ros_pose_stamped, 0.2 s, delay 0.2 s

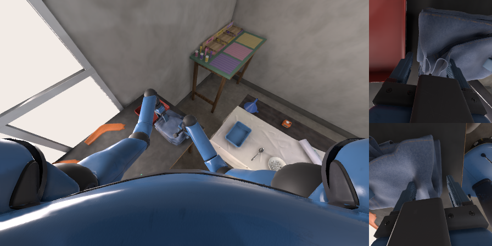R 440 3 78, 12 14 -98, -62 -76 -19, 68. L 566 162 80, -16 -20 -97, -61 -75 25, 74. Base. Head 0 62. Camera 95 0 880, 47 0 -88, 0 -100 0
right_pose: {position: {x: 0.4398, y: 0.0034, z: 0.0779}, orientation: {x: -0.937, y: 0.336, z: -0.032, w: 0.089}}
right_gripper: {position: 0.0684}
left_pose: {position: {x: 0.5657, y: 0.1623, z: 0.0801}, orientation: {x: 0.934, y: -0.332, z: -0.043, w: 0.120}}
left_gripper: {position: 0.0736}
base: {forward: 0.0000, left: 0.0000, turn_left: 0.000}
head: {pan: -0.001, tilt: 1.082}

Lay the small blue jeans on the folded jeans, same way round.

right_pose: {position: {x: 0.4349, y: -0.0031, z: 0.0788}, orientation: {x: -0.938, y: 0.337, z: -0.026, w: 0.075}}
right_gripper: {position: 0.0764}
left_pose: {position: {x: 0.5702, y: 0.1685, z: 0.0818}, orientation: {x: 0.937, y: -0.334, z: -0.033, w: 0.099}}
left_gripper: {position: 0.0847}
base: {forward: -0.0001, left: 0.0000, turn_left: -0.001}
